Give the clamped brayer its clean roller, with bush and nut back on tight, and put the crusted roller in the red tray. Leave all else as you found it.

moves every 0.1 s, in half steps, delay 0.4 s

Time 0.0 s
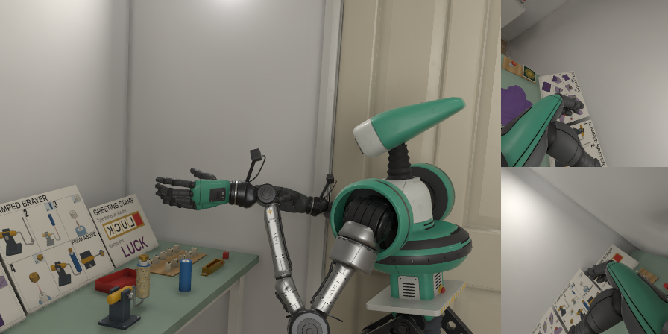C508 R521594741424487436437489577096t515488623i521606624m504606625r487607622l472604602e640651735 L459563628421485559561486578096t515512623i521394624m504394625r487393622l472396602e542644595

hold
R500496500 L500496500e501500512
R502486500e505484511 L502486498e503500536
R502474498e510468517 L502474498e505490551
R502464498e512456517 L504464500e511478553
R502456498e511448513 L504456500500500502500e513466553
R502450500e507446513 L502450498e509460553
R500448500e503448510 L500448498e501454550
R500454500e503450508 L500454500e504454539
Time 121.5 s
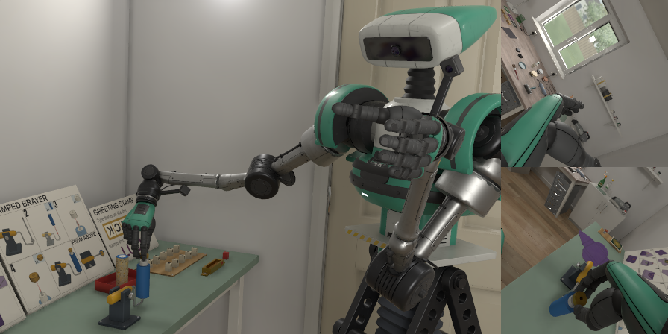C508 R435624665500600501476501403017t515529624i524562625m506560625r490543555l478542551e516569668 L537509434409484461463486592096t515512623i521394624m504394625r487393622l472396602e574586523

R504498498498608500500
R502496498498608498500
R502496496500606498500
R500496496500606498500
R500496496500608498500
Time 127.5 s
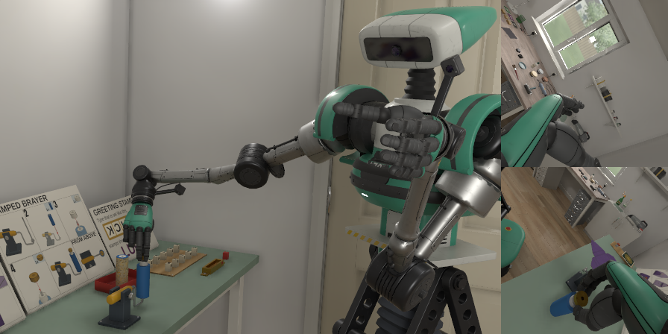C508 R435624665500600500506500400021t515528624i524564626m506563626r490541566l479539559e506560663 L537509434409484461463486592096t515512623i521394624m504394625r487393622l472396602e573586523

R500500502500508500500t501514497i498490498l501500497
R502500500500534500500t501515496i498490497m499494498r500500497
R502500500500560500500t501513496m499495498r500500497l501500498e574570529
R504502502498574500500t503515496i498490497m499494498l500500498
R502502502498588500500t504517495i498490497r500500497l500500498
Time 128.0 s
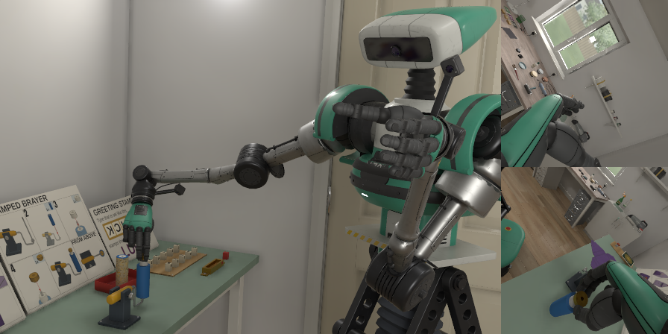C508 R435624665500600500506500400018t515529624i524562626m507561625r490541564l479540558e506560663 L537509434409484461463486592096t515512623i521394624m504394625r487393622l472396602e573586523

R502500500498602498500l500500498
R504500500498608498500m500494497r500500497l500500498
R504500500498608500500t505516495i498489496l500501498e577560473
R502500498498608500500
R502500496498608498500m500493497r499501498l500501499
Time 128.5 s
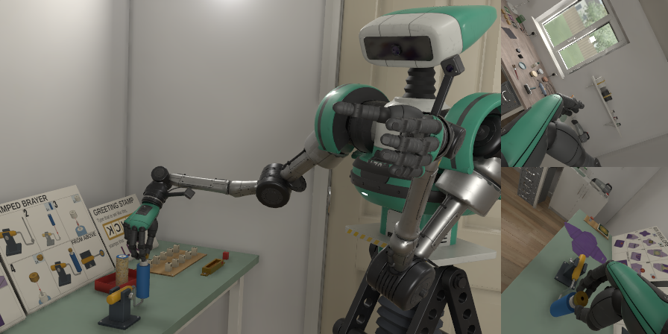C508 R435624665500600501453501412017t513529624i524562626m506560625r490540560l479540555e524575669 L537509434409484461463486592096t515512623i521394624m504394625r487393622l472396602e574586523

R502498496500606498500e515538425
R500498496500606498500
R500498496500608498500i498488496r500502499l500501499
R500498496500608498500
R499498494500608496500
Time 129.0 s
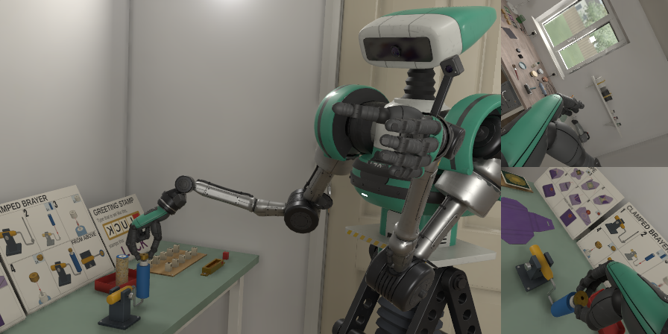C508 R435624665500600499400500493017t514530624i524562626m506561625r490541557l479541552e541590661 L537509434409484461463486592096t515512623i521394624m504394625r487393622l472396602e573586523

R499496494500608496500e428476431
R496496496500608496500
R496496496500608496500
R496496496500608496500
R494496497500604498500
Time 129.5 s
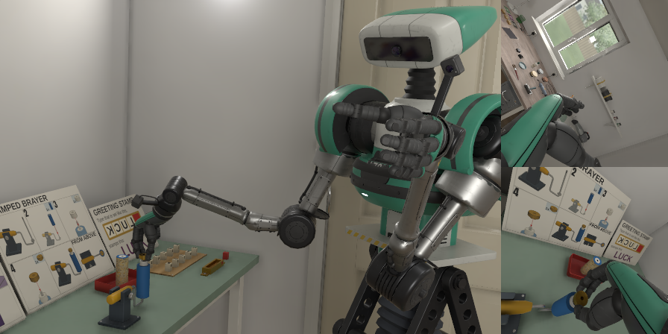C508 R435624665500600499441501581017t515530624i524562626m506560624r490543556l478542551e534593638 L537509434409484461463486592096t515512623i521394624m504394625r487393622l472396602e573586523

R494496497500592498500
R494496499500582498500t506517495m500494498
R494496499500566498500
R496494500498536500500
hold
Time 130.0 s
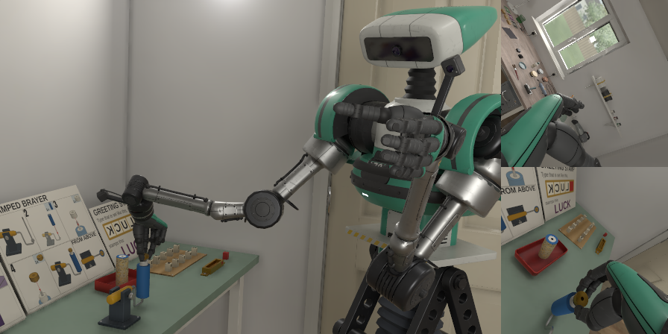C508 R436625665499600500537501593017t513529624i524561626m506560624r490543556l478542551e511578627 L537509434409484461463486592096t515512623i521394624m504394625r487393622l472396602e573586523

R496496500
hold
Rt504510497i498493498m500496498
R494496499500496500500t500502500i500499500m500499500
R494496499500488500500t500499500i500501500m500501500
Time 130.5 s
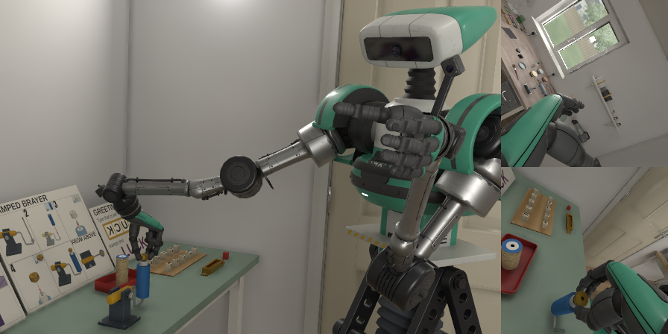C508 R436625665500600500575500566017t514530624i524562626m506561625r490543556l478542551e498562631 L537509434409484461463486592096t515512623i521394624m504394625r487393622l472396602e574586523

R496496500500474502500t500498500i500501500m500501500
R498498500500454502500t500498500i500501500m500501500
R498500498500426500500t500497500i500502500m500502500
R500500498502404500500t500495500i500507499m500506499r500499502l500499502
R502500498502392502500t501496500m500507499r500499504l500499503
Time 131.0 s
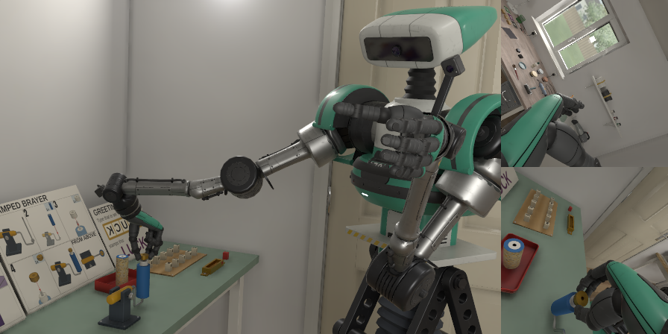C508 R436624665501600500573500569020t514529624i525564626m506563626r490543556l478542551e499563630 L537509434409484461463486592096t515512623i521394624m504394625r487393622l472396602e573586523

R502500500502388502500i499504499r500497505l501498506e598576543
R502498500500386502500m500502500r500499506l500499504
R502500500500386502500r500500504l500500503e586540572
R502500502500388504500m501499500r500500504l500500502
R500500502500388504500r500500502
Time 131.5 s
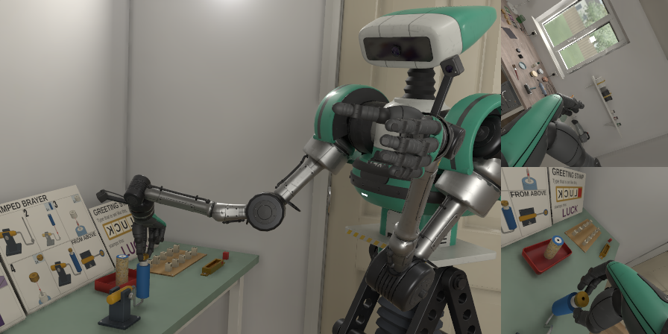C508 R435624665500600500509500600031t514524624i524569625m506569625r490542558l478541552e518584628 L537509434409484461463486592096t515512623i521394624m504394625r487393622l472396602e573586523

R500498504500386504500r500500502
R500498504500386504500r500500501l500500501
R500498504498388502500
R500500504498388502500
R498500504498388502500e457450556
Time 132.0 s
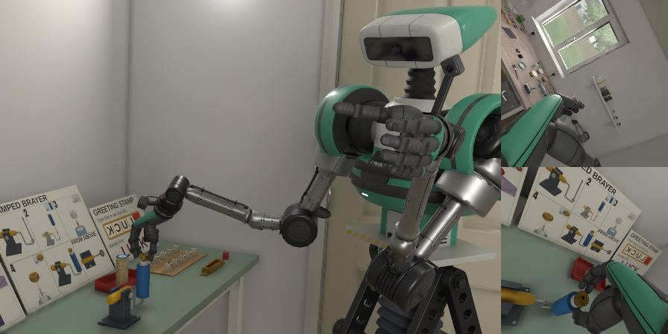C508 R435624664501600501417500555033t514523624i523570625m507571625r490540565l478540558e539594647 L537509434409484461463486592096t515512623i521394624m504394625r487393622l472396602e574586523

R496498504498388502500l501499501
R496496502498386502500e410440514
R498496502498390502500
R498496502498406502500
R498496504500422500500
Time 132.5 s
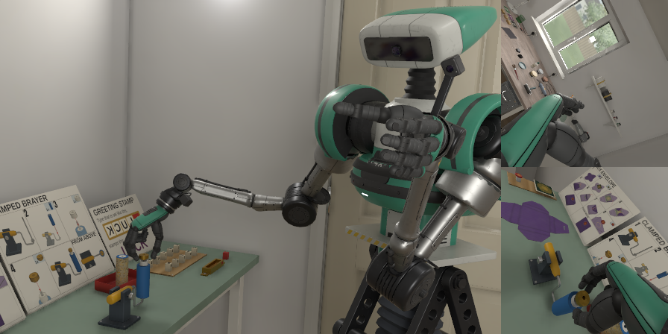C508 R435625664501600502412502453033t514523624i523570625m507571625r490540566l478540559e537584668 L537509435409484461463486592096t515512623i521394624m504394625r487393622l472396602e574586523

R498496502500432500500
R500494502500454500500
hold
hold
hold
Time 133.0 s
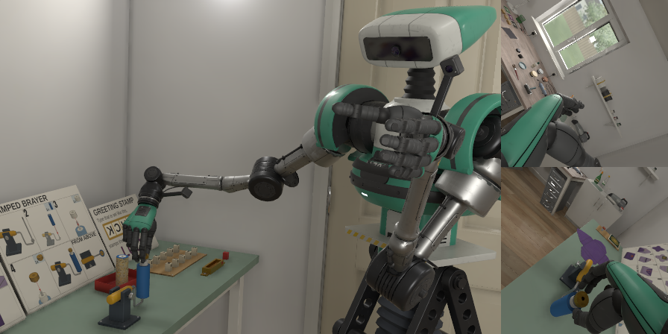C508 R435625665500600501486501401033t514523624i523570625m507571625r490540566l479539560e513567667 L537509434409484461463486592096t515512623i521394624m504394625r487393622l472396602e574586523

hold
hold
Rt501504500i500497500m500496500
Ri500496500
Rt500504500m500495500
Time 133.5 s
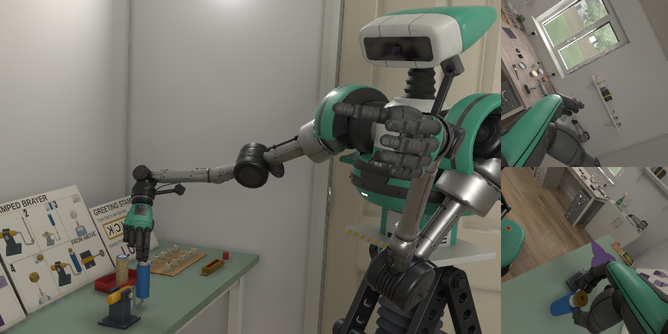C508 R435624665500600500506500400033t514523624i523570625m507571625r490540566l479539560e506560663 L537509434409484461463486592096t515512623i521394624m504394625r487393622l472396602e574586523

Rt500503500i500496500m500495500
Rt500503500i500496500
Rt500503500i500496500m500495500
Rt500504500i500501500m500495500
Rt500499500i500501500m500498500
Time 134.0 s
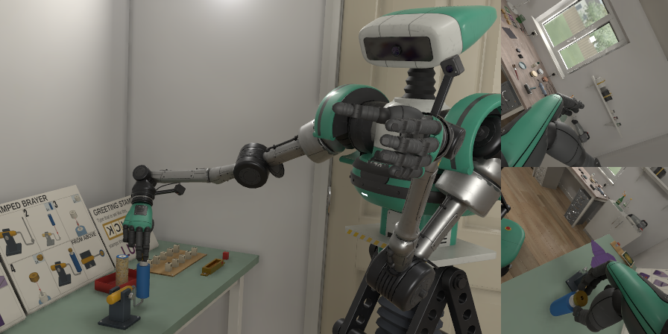C508 R435624665500600500506500400025t515527624i523567625m507567625r490540566l479539560e506560663 L537509434409484461463486592096t515512623i521394624m504394625r487393622l472396602e574586523

Rt500505499i500497499m499499499
Rt501511497i499494499m499496498r500500497l500500497
R500500500500510500500t501508498i500496499m499497498l501500497
R500500498500536500500t501508498i499496499r500500497
R502500500498558500500t501510497i499495498m500497498r500500497l501501497
R504500500498570500500t502512497i499495499m500497499
R504500500498586498500t503513496i499494498m500495498r500500497e591570516
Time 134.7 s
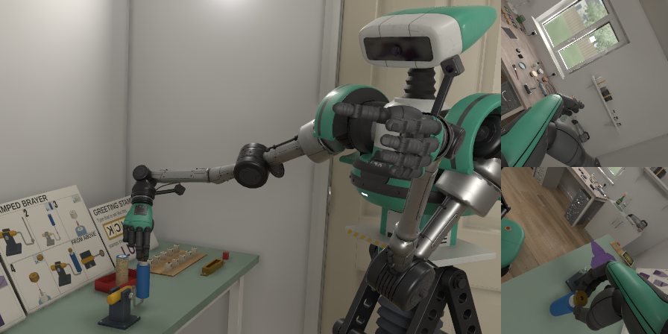C508 R435624665500600500506500400019t515529624i524564625m506562625r490540565l479539559e506560663 L537509434409484461463486592096t515512623i521394624m504394625r487393622l472396602e574586523

R504500498498600498500t503515496i499493498r500500497l500500498
R504500498498608500500m500494498l500500498
R504500498498608500500t504515496i499493498r500501497l500500498
R502500496498608500500l500501498e558550459
R502500496498608498500
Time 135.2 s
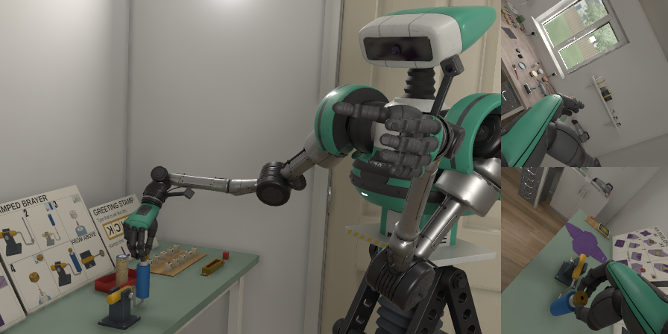C508 R435624665500600501453501412017t513530624i523563625m506561624r490540561l479540555e524574670 L537509435409484461463486592096t515512623i521394624m504394625r487393622l472396602e574586523

R500498496500606498500
R499498494500606498500i499491497m500493497r499501499l500501499
R499498494500608498500
R499498494500608498500
R497498494502606496500
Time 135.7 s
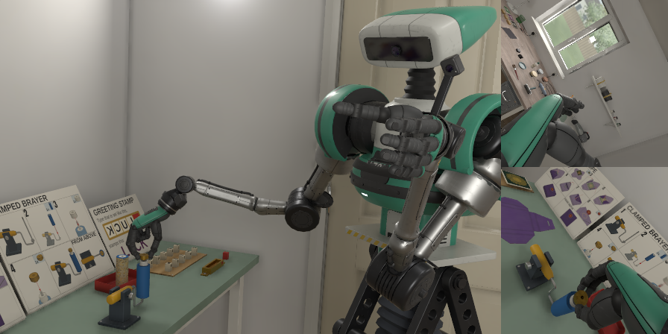C508 R435624665500600499400500493017t514531624i524564625m506562625r491541557l479541552e542589663 L537509435409484461463486592096t515512623i521394624m504394625r487393622l472396602e573586523

R494498495502606496500
R494496495500606498500
R494496497500608498500
R494496497500608496500t505515495m500495498r500501500
R494496497500604496500
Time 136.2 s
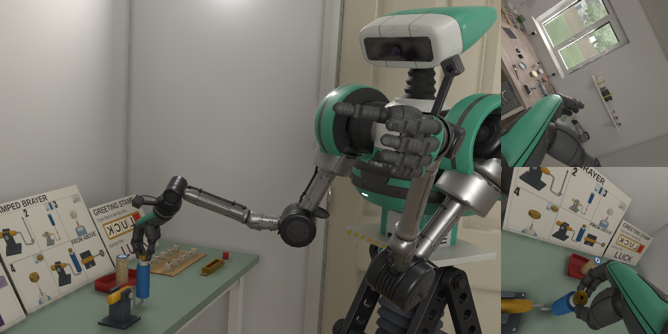C508 R436625665500600499440501580017t514531624i524563625m506561624r490542556l478542551e534593641 L537509434409484461463486592096t515512623i521394624m504394625r487393622l472396602e573586523

R494496499500594498500
R494496501500584498500
R494496501500564498500
R494496501500534500500
hold
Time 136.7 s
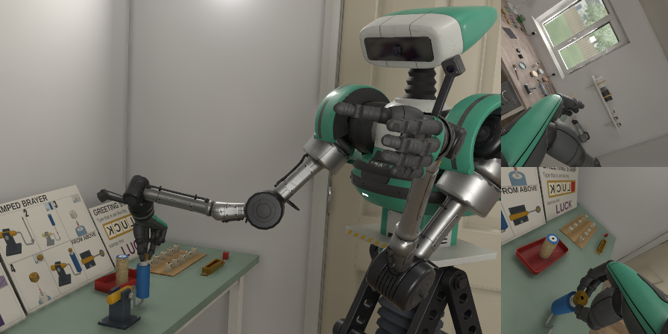C508 R436625665500600499536501593017t513530624i524563625m506561624r490542556l478542551e511579628 L537509434409484461463486592096t515512623i521394624m504394625r487393622l472396602e574586523

hold
Rt507515496i498492498m500493498
R496496502500498500500t504508498i499495499m500496499
R496496502500494500500t500501500i500499500m500499500
R496496502500486500500t499499500i501500500m500501500
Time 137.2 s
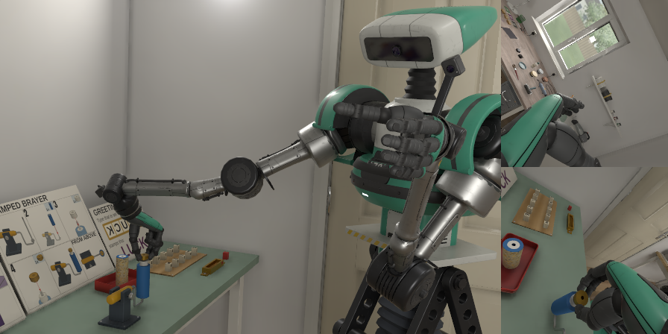C508 R436625665500600500574500567017t513531624i524563625m506562624r490543556l478542551e499563631 L537509434409484461463486592096t515512623i521394624m504394625r487393622l472396602e574586523

R496496502500472500500t499499500i500501500m500502500
R496498500500450500500t500498499i500502499m500502499
R498498500500420502500t500498499i500503499m500502499
R502500498502398502500t501495500i500504500m500505500r500498502l500499501
R504500498502390502500m500505500r500498506l500498505
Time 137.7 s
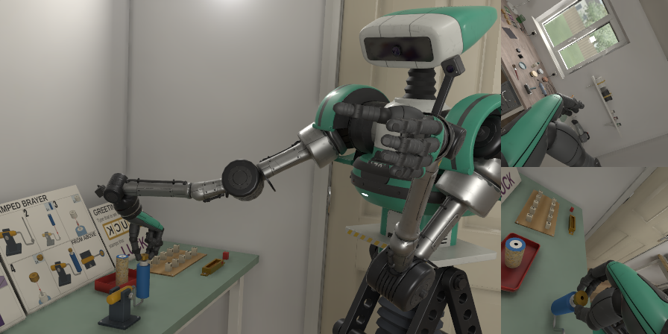C508 R436624665500600500571500570020t513529624i524564625m506563625r490543556l478542551e500565630 L537509434409484461463486592096t515512623i521394624m504394625r487393622l472396602e573586523

R502500500502388502500t502497501i500503501r500500505l500499504e596568545
R502498500502388502500m500501500r500500503l501498504
R502498502500388502500r500500502l501499504
R500500502500388502500r500500502l501499504
R500500502500388504500r500500502e558504588
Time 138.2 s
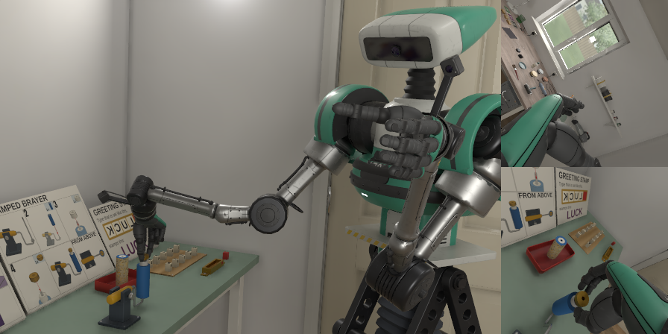C508 R435624665500600500503500600029t514525624i524568625m506569625r490541558l478541552e519586629 L537509434409484461463486592096t515512623i521394624m504394625r487393622l472396602e573586523

R500500502500386504500r500500502
R500498504498386504500r500500502l500500501
R500498504498388504500
R498498504498388502500r500499501e475456570
R498500504498388502500r500499501
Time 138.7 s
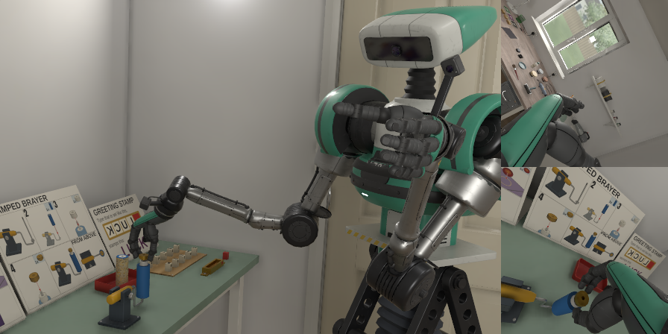C508 R435625664501600501414501551032t515524624i524570625m506570625r490541563l479539559e539594648 L537509434409484461463486592096t515512623i521394624m504394625r487393622l472396602e574586523

R496498504498388502500
R496496502498388502500
R496496502498394502500
R498496504498410502500
R498494504500424500500
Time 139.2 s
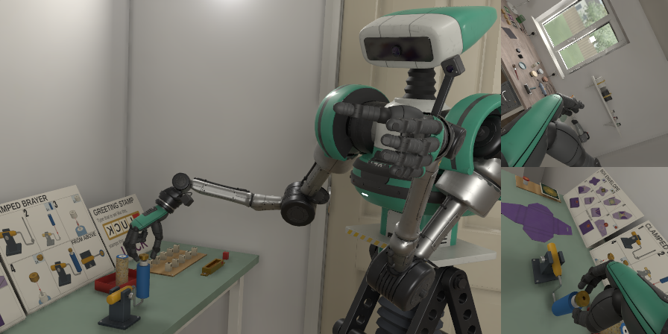C508 R436625664501600501415501448032t515524624i524570625m506570625r490540565l479539560e537584669 L537509434409484461463486592096t515512623i521394624m504394625r487393622l472396602e574586523

R500496500500436500500
R500494500500460500500
hold
R502498502
hold
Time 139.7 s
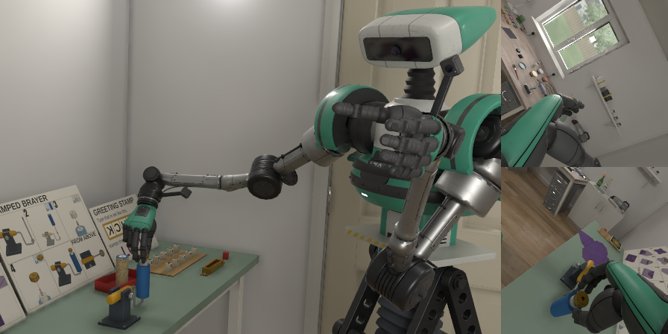C508 R435625665500600500489500401032t515524624i524570625m506570625r490540566l479539560e513566667 L537509434409484461463486592096t515512623i521394624m504394625r487393622l472396602e573586523

hold
R500498502
R502498502
hold
hold
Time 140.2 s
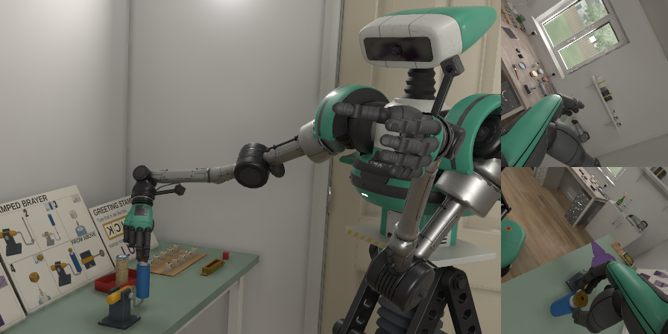C508 R435624665500600500506500400032t515524624i524570625m506570625r490540566l479539560e506560664 L537509434409484461463486592096t515512623i521394624m504394625r487393622l472396602e573586523

R500500502
hold
hold
Rt500503500i499497500m500498500
Rt500505500i499495500m500496500
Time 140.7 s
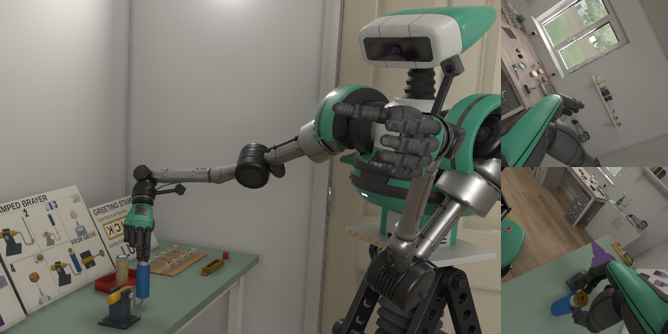C508 R436624665500600500506500400032t515524624i524570625m506570625r490540566l479539560e506560664 L537509434409484461463486592096t515512623i521394624m504394625r487393622l472396602e573586523

Ri500495500m500496500
Rt500504500i500495500m500496500
Rt500504500i500495500m500496500
Rt500504500i500499500m500496500
Rt500499500i500500499m500498500
Rt500506498i499495498m500498499
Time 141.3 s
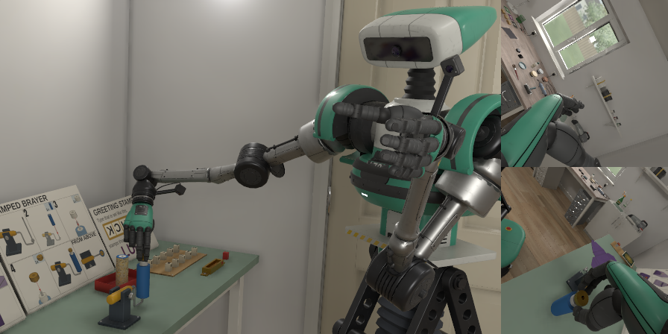C508 R435624666500600500506500400024t515528624i524566625m506567625r490540566l479539560e506560664 L537509434409484461463486592096t515512623i521394624m504394625r487393622l472396602e573586523

Rt501511497i499492498m500496498r500500497l501500497
Rt501512497
R500500500500504500500m500495498r500500497
R500500498500528500500r500500497l501500497
R500500498500554500500e568564530
R502500500498566500500t502513496i498492498r500500497
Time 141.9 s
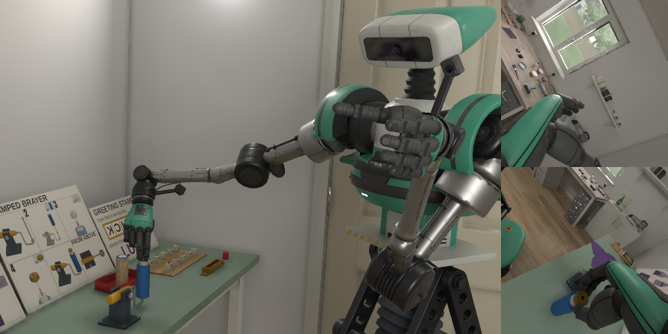C508 R435624666500600500506500400019t515531624i524564625m506564625r490540564l479539558e506560664 L537509434409484461463486592096t515512623i521394624m504394625r487393622l472396602e573586523

R502502500498582500500t503515495m500495498r500500497l500500498
R502502498498598500500t503516495i498491497m500494498l500500498e595570511
R502500498498604500500r500501498l500501498
R500500498498606498500r500501498
R500502498498606498500l500501499e562552463
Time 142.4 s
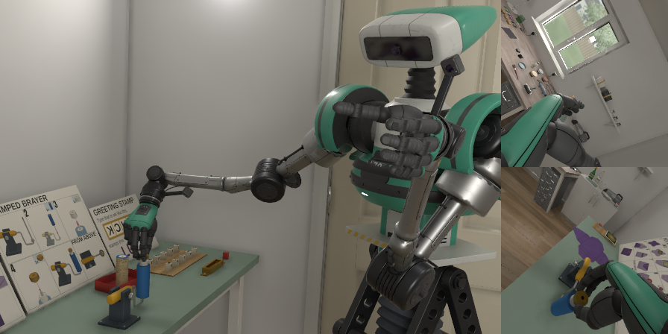C508 R435624665500600501466501406018t514531624i524564626m506563625r490540560l480539555e517570669 L537509435409484461463486592096t515512623i521394624m504394625r487393622l472396602e574586523

R500500496500606500500
R500500496500606500500r499501499l500501499
R498500496500606498500
R498500498500606498500
R498498496500606498500t503516495r500502499l500501499
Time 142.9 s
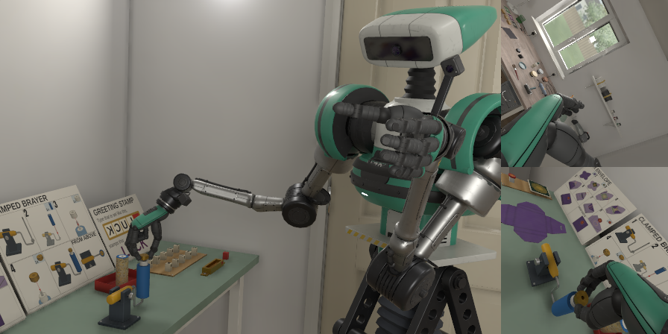C508 R435625665501600500406501466018t514531624i524564625m507563625r491541557l479540552e539586667 L537509434409484461463486592096t515512623i521394624m504394625r487393622l472396602e574586523

R496498496500608496500
R496498498500608496500
R496498498500606496500
R496498498500606496500
R496498498500606496500
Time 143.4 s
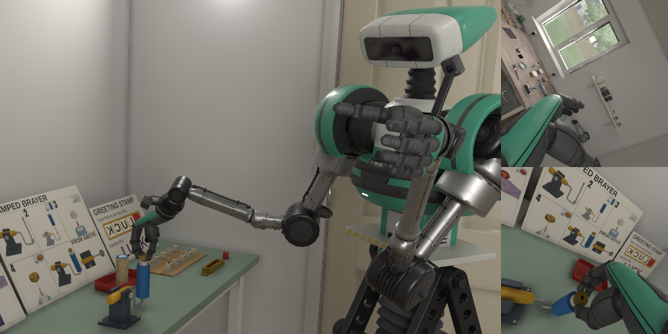C508 R435625665499600499427500569018t515531624i524564625m507563625r490542556l478541551e539594646 L537509434409484461463486592096t515512623i521394624m504394625r487393622l472396602e574586523

R496498500500606496500
R496496500500598496500
R496496500500588496500
R496496500500572498500t505517495i499492498
R498496500498542498500
